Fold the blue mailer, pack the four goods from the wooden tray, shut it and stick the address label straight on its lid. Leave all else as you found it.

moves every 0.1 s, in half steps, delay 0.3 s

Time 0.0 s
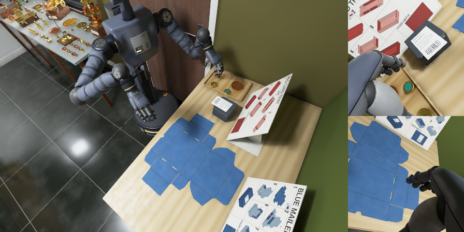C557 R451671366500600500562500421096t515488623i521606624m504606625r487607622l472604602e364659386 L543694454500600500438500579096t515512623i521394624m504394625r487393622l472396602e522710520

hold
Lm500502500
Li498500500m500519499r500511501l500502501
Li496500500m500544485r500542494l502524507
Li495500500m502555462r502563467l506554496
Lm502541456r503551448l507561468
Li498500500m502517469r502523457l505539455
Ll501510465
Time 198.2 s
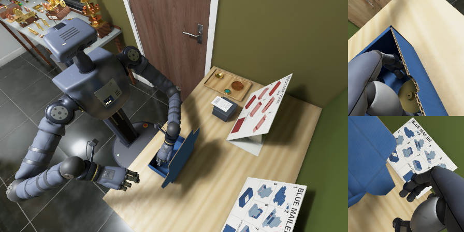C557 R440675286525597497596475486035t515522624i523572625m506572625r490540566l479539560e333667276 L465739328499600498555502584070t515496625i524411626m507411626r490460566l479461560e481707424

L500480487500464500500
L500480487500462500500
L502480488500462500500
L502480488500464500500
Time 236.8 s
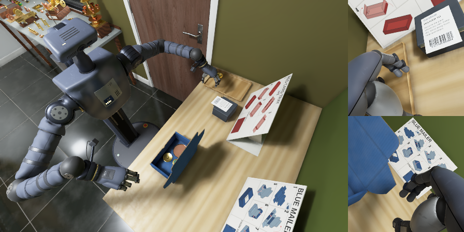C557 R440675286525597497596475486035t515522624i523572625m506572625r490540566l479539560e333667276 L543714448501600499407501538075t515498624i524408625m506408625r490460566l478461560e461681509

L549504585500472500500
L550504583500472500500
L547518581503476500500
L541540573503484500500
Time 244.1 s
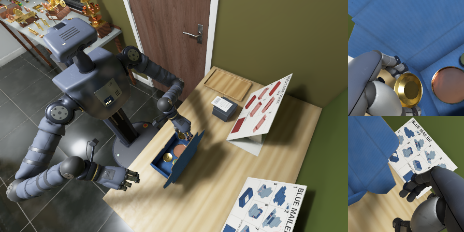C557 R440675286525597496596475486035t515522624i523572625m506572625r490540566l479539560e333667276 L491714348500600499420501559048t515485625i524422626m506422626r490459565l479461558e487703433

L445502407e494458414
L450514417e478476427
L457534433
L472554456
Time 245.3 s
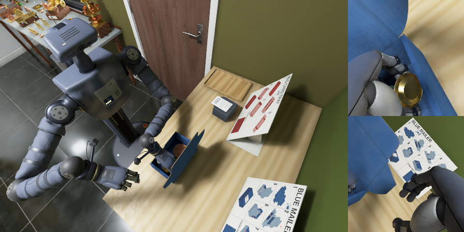C557 R440675286525597497596475486035t515522624i523572625m506572625r490540566l479539560e333667276 L469735312501600499420501560048t515485625i524422626m506422626r490459565l479461558e473704404

Lt500503500i500497500m500497500
Lt500505500i500495500m500495500
Lt500508500i500492500m500492500
Lt500510500i500490500m500490500l500500501
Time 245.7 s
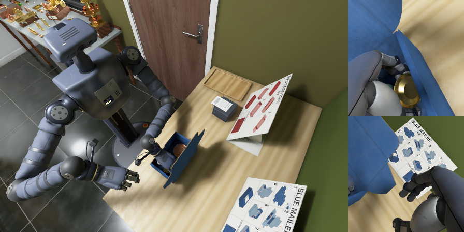C557 R440675286525597497596475486035t515522624i523572625m506572625r490540566l479539560e333667276 L469738312501600499420502559048t515485625i524422626m506422626r490459565l479461558e473705404

Lr500500501
hold
hold
hold
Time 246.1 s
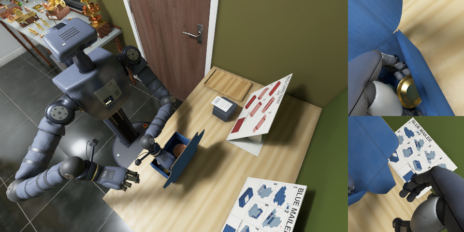C557 R440675286525597497596475486035t515522624i523572625m506572625r490540566l479539560e333667276 L469738312501600499420502559065t515493625i524413626m506413626r490459565l479461559e473705404

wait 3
L500482500e509488495
L500462500
L500436500
L500418503502502501500
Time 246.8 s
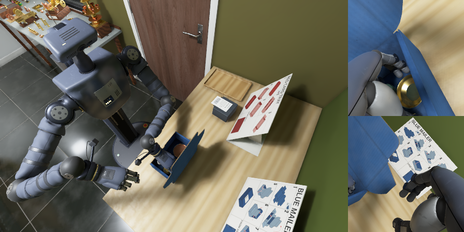C557 R440675286525597497596475486035t515522624i523572625m506572625r490540566l479539560e333667276 L469738312501600499420502559073t515498625i524410626m506409626r490459566l478461559e473705404

L506414508500510500500
L510426516498518499500t500498500i500502500m500504500
R506496502498502499500 L516454524497528500500t500490500i500510500m500512500
R515492504498504499500 L521480531497534500500
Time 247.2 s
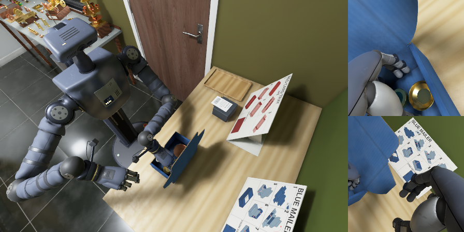C557 R440675286525597497596475486035t515522624i523572625m506572625r490540566l479539560e333667276 L469725313501600499420501560073t515498625i524410626m506409626r490459566l478461559e476700401

R528488507500506497500 L522496534496536499500t500491500i500510500m500512500e540496562
R538484508498508496500 L522500534496536499500t500491500i500511500m500512500
R548480508497510495500 L522502534497538500500t500491500i500511500m500506500
R552476509498512493500 L522502534497538500500t500490499i500507499m500505499
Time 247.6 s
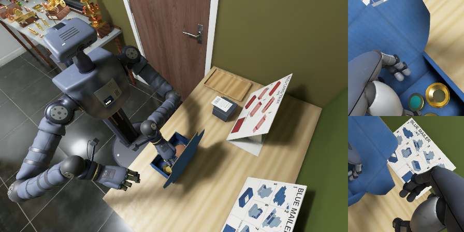C557 R441674286526597496595474485035t515522624i523572625m506572625r490540566l479539560e335668275 L473714317501600497433503574057t515490625i524417626m506419626r490459566l478461559e483697407

R555474512498512493500 L523500532494536501500t501498499i499504499m500504499
R555476512498512493500 L520500532494536501500t501490498i499507499m500508498r500500498l501499498
R555476512498512493500 L520502532496536499500t500499500i500501500m500501500r500501500l501500500
R555478515499512494500 L520502532497536500500t501489498i500504499m500504499r500500499l500500499
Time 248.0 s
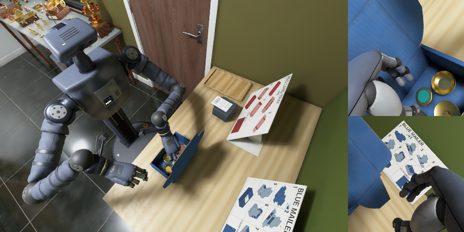C557 R451670288529595493593470478035t515522624i523572625m506572625r490540566l479539560e348672274 L477714324500600494457506590036t515480625i524430626m506429626r490459566l478461559e490696421

R554480519498512496500 L523500532497536500500t500501501i500497501m500496501r500500501l500500501
R555484522498512496500 L523500532494538501500
R554488526498512496500 L522500534494538501500i500497501
R553492531500512497500 L522502534497536500500
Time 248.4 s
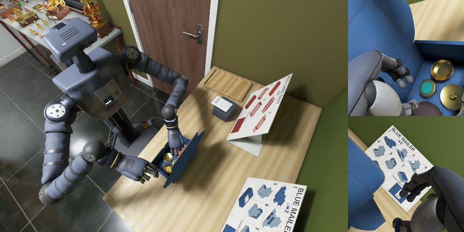C557 R463665290533594489589466471035t515522624i523572625m506572625r490540566l479539560e365672274 L481714331498600491483509598025t515474624i524433625m506434625r490460565l479461559e494694434

R552494535498512499500 L521502531497536500500
R549498538498510499500 L520500532496538499500
R548500540498510499500 L522500534496538499500
R548500540500510500500 L522502534496536499500
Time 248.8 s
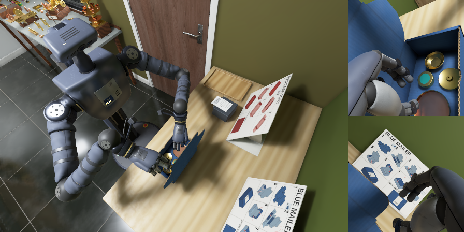C557 R475662296534593486585463463035t515522624i523572625m506572625r490540566l479539560e381672277 L486714338495599488510512599029t515475624i523431626m506431625r490460566l479461559e497691444

R545506537500508500500e552490525 L521504531496536499500
R538514532500508500500 L520508529497536500500
R524524518 L518524525497532500500
R511532509 L512544520497524500500
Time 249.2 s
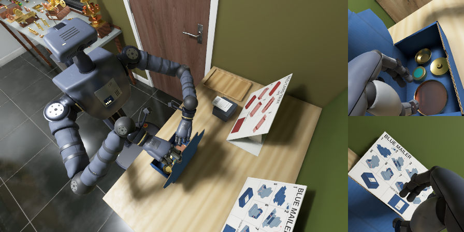C557 R486662304532593482582463456035t515522624i523572625m506572625r490540566l479539560e396670283 L491714345493599486537516592029t515475624i523431626m506431625r490460566l479461559e498688449

R502534504 L504556511500514500500
R499532502 L500558503
R497526500 L500550500
R500516500 L500538500
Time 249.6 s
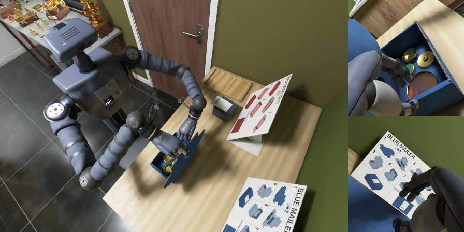C557 R492667309531593481580463453035t515522624i523572625m506572625r490540566l479539560e401671286 L495720351489598485557518580029t515475624i523431626m506431625r490460566l479461559e497689450

R500506500 L500520500
R500502500500502500500
hold
Rt500505500i500496500m500496500 Lt500495500i500505500m500504500
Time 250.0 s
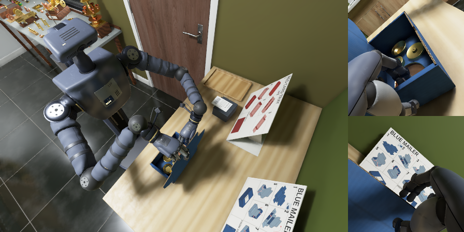C557 R492672309532593481580463453035t515522624i523572625m506572625r490540566l479539560e399675286 L495730351489598486559518579029t515475624i523431626m506431625r490460566l479461559e495693450

Ri500495500 Lt500494500i500506500m500505500
Rt500505500i500495500m500496500 Li500506500m500505500
Rt500504500i500495500m500496500 Lt500495500i500506500m500505500
Rt500504500i500495500m500496500 Li500506500m500505500
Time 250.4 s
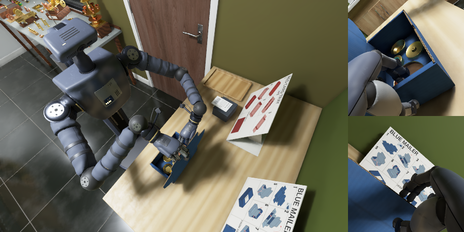C557 R492673309532593481580463453033t515523624i523571625m506571625r490540566l479539560e400675287 L495731351489598486559518579028t515474624i523432626m506431625r490459565l479461559e494693450

Rt500504500i500495500m500496500 Lt500496500i500507500m500505500
Rt500504500i500495500m500496500 Lt500501500i500507500m500505500
Rt500504500i500495500m500496500 Li500507500m500505500
Rt500504500i500494500m500496500 Lm500505500
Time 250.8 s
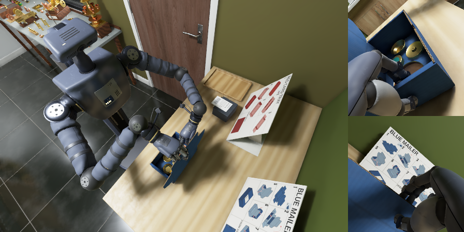C557 R492673309532593481580463453021t515529624i523564626m506566625r490540566l479539560e400675287 L495731351489598486559518579014t515468625i524440626m506438625r490459565l479461559e495693450

Rt500504500i500494500m500496500 Li500502499m500505500
Rt500504500i500494500m500496500 Lt500497499i499504498m500501499
Rt500504500i500494499m500495500 Lt501487496i498510496m500504497r500500499l500500499
Rt500501500i500498499m500495500 Lt502476492i497513495m499508495r500500497l501500497
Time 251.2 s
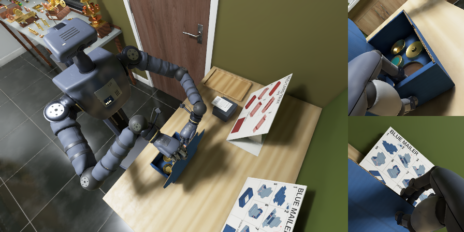C557 R492673309532593481580463453011t515534624i523558626m506561625r490540566l479539560e400675287 L495731351489598486559518579009t515469625i524446627m506444626r490459565l479461559e495693450

Rt500499500m500495500 L500502503500500500500t503469488i496516493m499511494
Rm500495500 Lm499509495r500500497l501499497
Rt501512496i499494498m500497498r500500499l500500499 Li495514494r500500497
Rt502523491i497489496m499494495r500500497l500500497 Ll500500498
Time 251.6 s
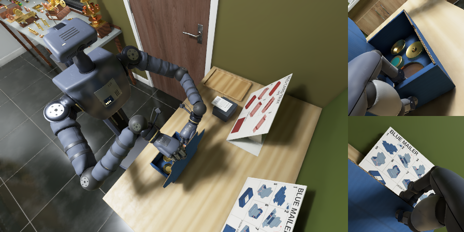C557 R492673309532593481580463453004t515536625i524553626m506555625r490540566l479539560e400675287 L495731351489598486559517579005t515469624i524449626m506448624r490459564l479461558e494693450

Rt503530487i496486494m499491493l501500497 L500502500m500507496r500500497l500500498
R500500500t503527488i496485494r500500497
Rr500500497l501501498 Lr500499497l500499498
Ri498485493l500500498
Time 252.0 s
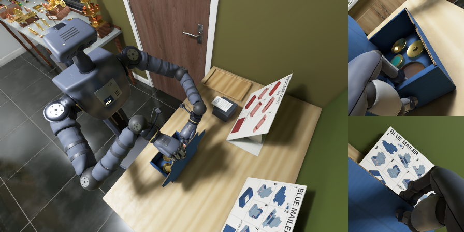C557 R492673309532593481580463453000t516538624i524553625m506551624r490540565l479539558e400675287 L495731351490599487559517579004t515469625i526451625m505449623r490460561l479460555e495693450

Rr500500497l500500498
Rt502526489r500500497l500500498 Lt504469487r500499499l500499498
R500500500
Rt501526488m500491495r500501498l500501498
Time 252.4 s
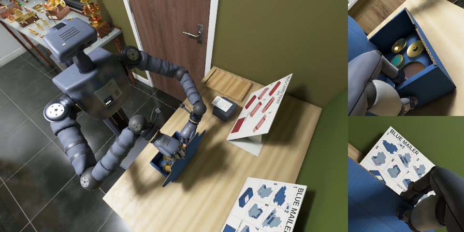C557 R492673309531593481580463453000t516539624i524553626m506551624r490540561l479540555e400675287 L495731351490599487559517579004t515469625i526450625m507449623r490459558l478459552e495693450

R500500500498498499500 Lr499499499
R497500503495498491500
R493502505490500484500m498492495r499501499l500501499
R491504505485500477500
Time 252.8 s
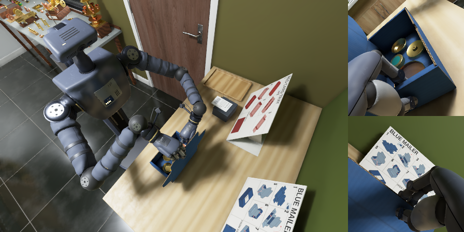C557 R492673309531593481580463452000t517539624i526552625m506551623r490540558l479540553e400675287 L495731351490599487559517579004t515469625i526450625m507449623r490458557l478458551e495693450

R489504507482500472500
R488504508482498469500i493484493r500501499e464526493
R487504510482498469500e464524493
R485506508482500469500
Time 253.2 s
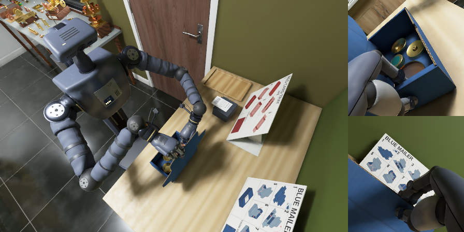C557 R491673310541588475575452455000t517539624i526553625m506551624r490541557l478541552e396678286 L495731351490599487559517579004t515469624i526450625m507449623r490457556l478458551e495693450

R484508507482500469500
R484510507482500469500
R484512507483500467500t502525489i502481492m500490495r500501499l500500499 Lt505469487i494514493
R482516509481500466500
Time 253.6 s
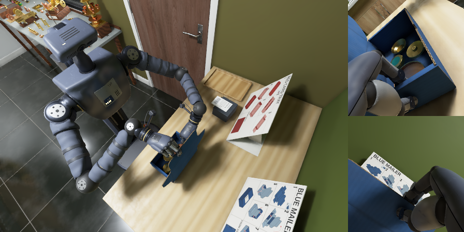C557 R489673312559572465562431463000t515539624i518554625m506552624r490542556l478542551e389684285 L495731351490599487558517579004t515469624i526450625m507449623r490457556l478458551e495693450

R477524512480500468500e463536511
R474534515482500469500e463536513
R473544517485500472500t500524489i499482492e462538518
R477552515485502474500e466536519
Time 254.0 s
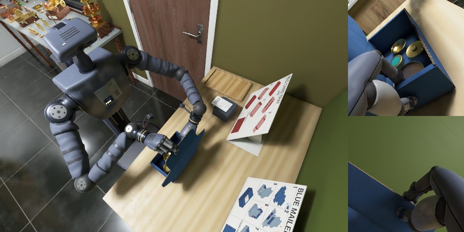C557 R485674314574552457545414474000t515539624i520554626m507553624r490543556l478542551e382692287 L495731351490599487559517579004t514468624i519449625m507449623r490457556l478458551e495693450

R484560510485502477500i497484493m498489494
R495564506487500479500t498523489i494487494
R503564497487500481500
R510560488490500484500i498484493
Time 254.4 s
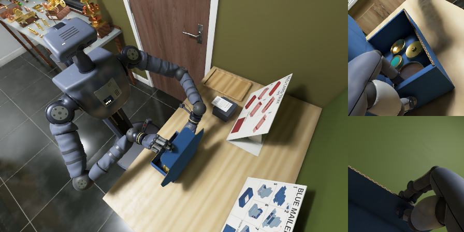C557 R479680318583528451524404485000t517540624i527552625m507552624r490543555l478542551e374700290 L495731352490599487559517579004t514469624i518450625m506449623r490457556l478458551e494693450

R518556484492500488500i496487494
R523550482495500493500
R523544482t501525489i497486494m499488495
R517534486t504526488i497484493m498485493
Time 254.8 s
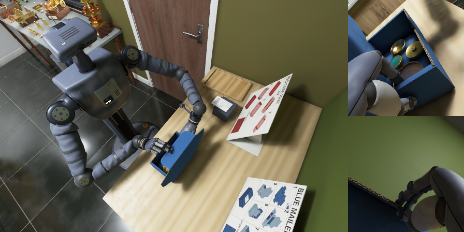C557 R479690319586509450508400495000t515538624i524551625m507553624r490543555l478542551e372705294 L495731352490599487559517579004t514468624i518450625m506449623r490457556l478458551e494693450

hold
hold
hold
hold
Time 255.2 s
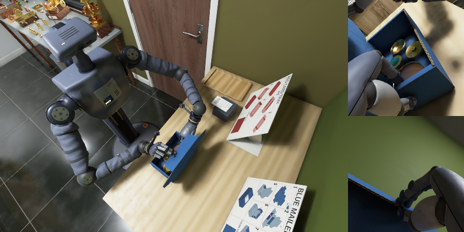C557 R482695316586502449501400499003t514540623i524557627m507560626r490543555l478542551e374706296 L495731352490599487559517579004t513469624i518450625m506449623r490457556l478458551e494693450

hold
hold
Lt505469487m499508496
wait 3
R498514499507502511500
R493502502508502515500e491496492
R491488505513500519500
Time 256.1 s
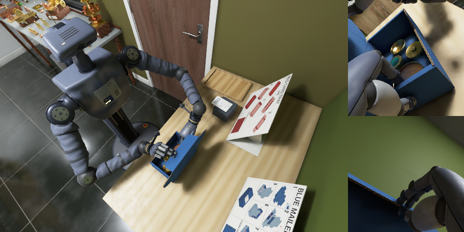C557 R482695316586502450502400500003t513541623i522557627m504560627r490543555l478542551e374706296 L495731352490599487559517579004t513468624i518450625m506449623r490457556l478458551e494693450

R489476507513500521500
R491474505512502520500
R493478502510502516500t503518492i498486495m501489495 Lt504476491i502514494m499507496
R498490499t501506498i500496499m501498499 Lt501492498i501505499m500502499
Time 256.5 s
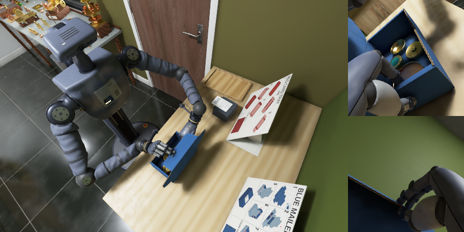C557 R481692317586508450507400496001t513541623i522556626m504558626r490543555l478542551e373705294 L495731352490599487559517579004t513469624i518450625m506449623r490457556l478458551e494693450

Rt500499500i500501500m500503500 Lt500501500i500499500m500499500
Rt500497500i500502500m499504500 Lt500501500i499497501m500497500
Rt499496500i499503499m499504500 Lt500502500i498493502m500496500
R501502498t500495500i499503499m499504500 Lt500503499i498492501m500495500
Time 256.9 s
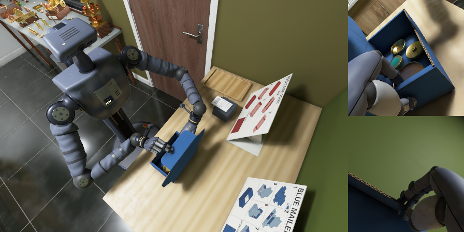C557 R479687319585520451517402490000t514542623i523556627m505556626r490543555l478542551e371704293 L495731351490599487559517579005t513470624i517450625m506449623r490457556l478458551e494693450

R501500498502500501500t500487501i500511499m500511500r500498504l500499503 Lt501510500i499484500m500487502r500500503l500501504
R498500499t501488501i501513498m502509499r500499503 Lt502507500i502488499m500486502r500501504l500501503
Rt501490501i501512498r500498507l501498506 Lt502502500i504490498r500502507l501502506
Ri501507499m502501500r500499504l501499503 Lt501497500i505493499r500501504l501501502
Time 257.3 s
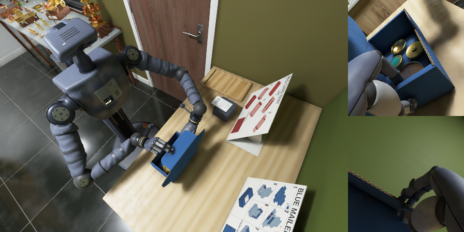C557 R479688319584520450518402490008t513538623i522561626m504561626r490543555l478542551e371704293 L495731351489598486559517579012t513472624i516446626m506445623r490457556l478458551e494693450

Ri501499500m501499500 Lr500499503l501502503
Ri501495501m501498500r500500502l500500502 Li503498500m500499500r500500502l501501503
Ri500495501l500500503 L500498500r500500503
R494498501502498504500r500500502l500500502 L500486500
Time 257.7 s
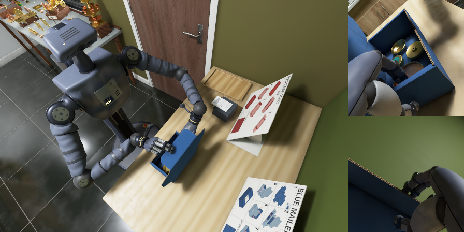C557 R479688318584521450518402489032t514526624i523575624m506571625r490541562l478539556e371704293 L495731351489598486559518579030t515477624i520433625m506432625r490459562l478460556e494693450

R489494501504494511500i500498500m500498500r500500502l501500502 L500470500i501500500r500501503
R477488502507488519500i500498500r500500502 L500450500r500501501l500499501
R469484503512482523500i500499500m500499500e464460462 L500434500
R466482500512480526500 L503424503497498500500
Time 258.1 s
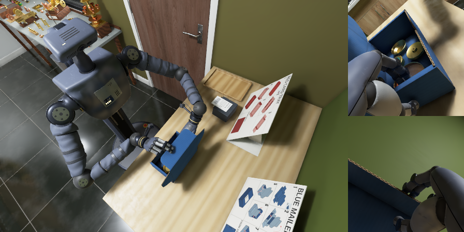C557 R478688318584522451519403489031t514525624i524571626m507570625r490540564l478539558e371703292 L495730351489598486559518579030t515476624i523431625m506431625r490459565l479462559e495693450

R469482497511478527500m500501500 L508422506494498501500t500504500i500495500m500496500
R473482495508476528500 L514420517489496501500t500513500i500487500m500487500e512472526
R476482491507476526500t501496500i500504500m500505500 L524416525482494500500t500518500i500482500m500482500e508472540
R479482488507474526500t501487500i500512500m500512500 L530414530476492501500
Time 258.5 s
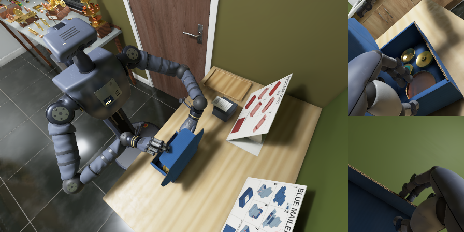C557 R473685319584540463537408485030t514525624i524569626m507569626r490540566l479539560e364696285 L495717351489598485558518579030t515476624i524431625m506431625r490460566l479461560e497688450

R480482483507474526500t500482500i500518500m500518500 L535416529475490502500
R478484479504474527500t500485500 L545422527475490502500
R479486475502474525500 L556430523474490500500
R479488469500472526500 L568440518476488498500
